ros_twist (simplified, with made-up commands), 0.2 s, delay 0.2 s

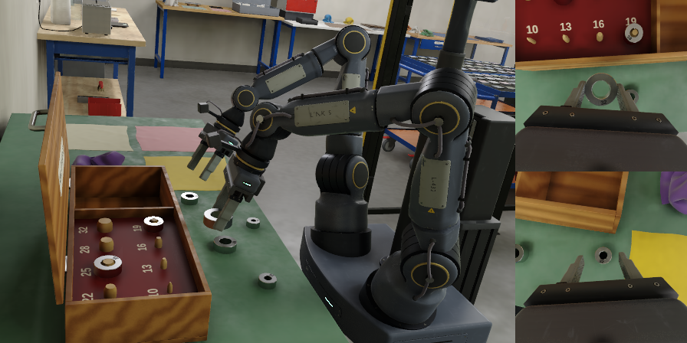R 422 -308 91, 50 14 -85, 25 -97 -1, 65. L 451 33 132, 36 -6 -93, -15 -99 0, 56. Base. Camera 715 956 616, -32 -88 -37, -95 29 12

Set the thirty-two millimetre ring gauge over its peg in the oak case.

right_twist: {linear: {x: 0.000, y: 0.000, z: 0.000}, angular: {x: 0.00, y: 0.00, z: 0.00}}
right_gripper: {position: 0.065}
left_twist: {linear: {x: 0.149, y: -0.056, z: 0.007}, angular: {x: -0.02, y: -0.03, z: -0.08}}
left_gripper: {position: 0.047}
cmd_vel: {linear: {x: 0.000, y: 0.000}, angular: {z: 0.00}}
